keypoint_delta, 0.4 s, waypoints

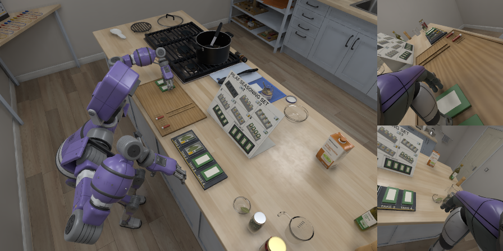R -83 783 428, 0 100 0, 100 0 -5, 96, tips 15 -12 123, 21 106 124, 4 106 125, -13 107 122. L -153 1012 1246, 0 100 0, -49 0 87, 63, tips 15 -8 125, 24 -85 126, 6 -85 125, -10 -40 66. Base. Camera 1953, 0 75 66, 100 0 0

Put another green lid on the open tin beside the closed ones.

R500500500 L500511500506500492496500508t500501500i500509500m500510500r500500500 B500500500
